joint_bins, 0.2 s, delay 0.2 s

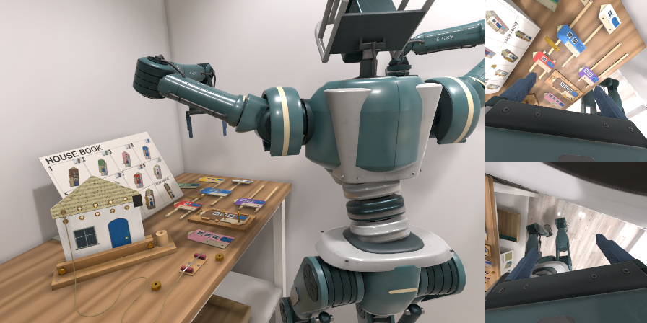R joints -4 127 41 135 -40 85 -122, 250 -220 311, 0 0 -100, 0 -100 0, 110. L joints -6 113 17 109 -65 91 -156, 364 406 268, 0 0 -100, 0 -100 0, 110. Torso joints 378. Base. Camera -637 360 438, 96 -7 -27, -9 -99 -5

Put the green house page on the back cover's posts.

128 128 128 127 128 129 128 255 136 126 118 124 125 127 133 255 127 128 128 128
